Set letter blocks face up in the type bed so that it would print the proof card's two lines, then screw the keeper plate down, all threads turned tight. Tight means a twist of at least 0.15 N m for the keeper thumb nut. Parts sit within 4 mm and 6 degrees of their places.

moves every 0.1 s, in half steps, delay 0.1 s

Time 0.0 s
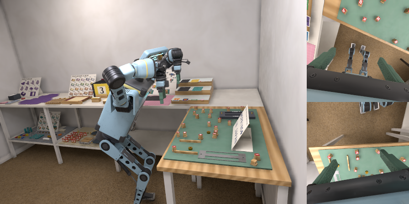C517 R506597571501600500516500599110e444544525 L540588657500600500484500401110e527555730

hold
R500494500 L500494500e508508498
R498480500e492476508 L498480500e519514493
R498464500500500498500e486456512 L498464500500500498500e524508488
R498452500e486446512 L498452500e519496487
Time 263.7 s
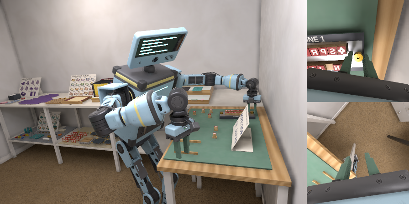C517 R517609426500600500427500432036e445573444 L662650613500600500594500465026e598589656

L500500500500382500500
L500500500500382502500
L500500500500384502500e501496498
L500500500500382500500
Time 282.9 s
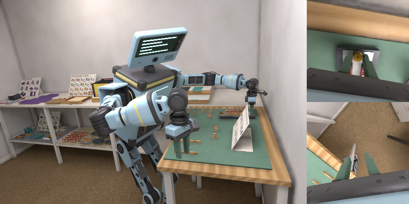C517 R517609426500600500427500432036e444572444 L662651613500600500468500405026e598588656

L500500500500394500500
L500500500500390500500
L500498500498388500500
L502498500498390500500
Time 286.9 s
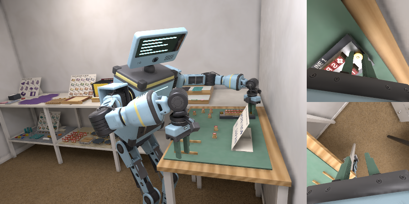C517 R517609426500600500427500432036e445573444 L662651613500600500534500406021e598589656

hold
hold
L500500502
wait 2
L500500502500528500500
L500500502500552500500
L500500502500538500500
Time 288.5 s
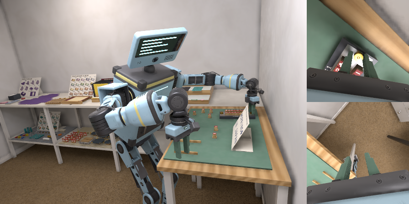C517 R517609426500600500427500432036e445573444 L662651613500600500509500400027e598589656

L500498500
L500492500
L500468500
L500442498500496500533
L498418490500484500500
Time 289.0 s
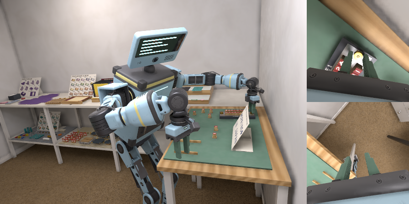C517 R517609426500600500427500432036e445573444 L662646613500600500509500400027e598586656

L495402481500468500500
L494400468500452500500
L493408463500442502500
L496426466500450502500
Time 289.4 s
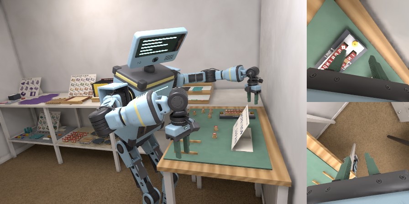C517 R517609426500600500427500432036e445573444 L661625608501600500537500407060e600581653

L496448474500462500500
L497474486500480500500
hold
hold
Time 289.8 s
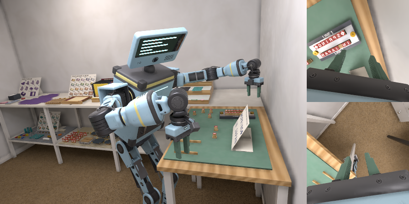C517 R517609426500600500427500432036e445573444 L660616603500600500557500418060e601578650

hold
hold
hold
hold
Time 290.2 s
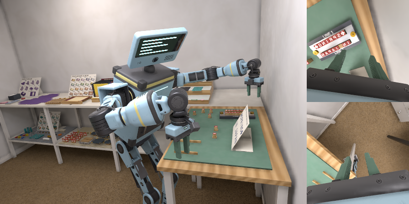C517 R517609426500600500427500432036e445573444 L660616603500600500557500418060e601578650

hold
hold
hold
hold
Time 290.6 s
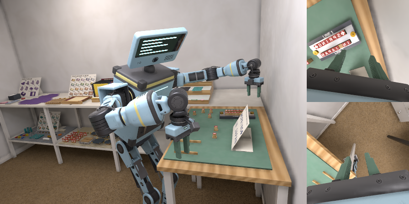C517 R517609426500600500427500432036e445573444 L660616603500600500557500418060e601578650

done
